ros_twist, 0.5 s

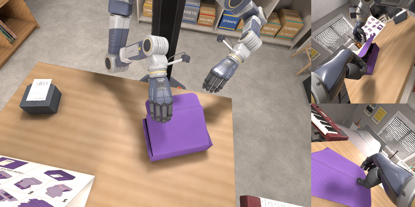R 509 -50 924, 33 4 -94, 94 11 33, 34, tips 15 22 124, 21 71 126, 4 71 126, -12 71 122, -28 74 109. L 362 145 893, 28 -31 -91, -61 67 -42, 0, tips 15 -44 123, 22 -53 126, 4 -50 125, -13 -51 122, -28 -53 109. Base. Camera 786 -120 1475, -50 6 -86, 3 100 5

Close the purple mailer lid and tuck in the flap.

right_twist: {linear: {x: 0.007, y: 0.010, z: 0.041}, angular: {x: 0.01, y: 0.03, z: 0.09}}
right_gripper: {position: 0.048}
right_thumb: {thumb_x: 0.000, thumb_y: -0.012, thumb_z: -0.001}
right_index: {index_x: 0.000, index_y: 0.008, index_z: 0.000}
right_middle: {middle_x: 0.000, middle_y: 0.008, middle_z: 0.000}
right_ring: {ring_x: 0.000, ring_y: 0.008, ring_z: 0.000}
right_little: {little_x: 0.000, little_y: 0.008, little_z: 0.000}
left_twist: {linear: {x: 0.082, y: 0.030, z: -0.002}, angular: {x: 0.00, y: 0.00, z: -0.14}}
left_gripper: {position: 0.000}
left_thumb: {thumb_x: 0.000, thumb_y: 0.000, thumb_z: 0.000}
left_index: {index_x: 0.000, index_y: 0.000, index_z: 0.000}
left_middle: {middle_x: 0.000, middle_y: 0.000, middle_z: 0.000}
left_ring: {ring_x: 0.000, ring_y: 0.000, ring_z: 0.000}
left_little: {little_x: 0.000, little_y: 0.000, little_z: 0.000}
cmd_vel: {linear: {x: 0.000, y: 0.000}, angular: {z: 0.000}}
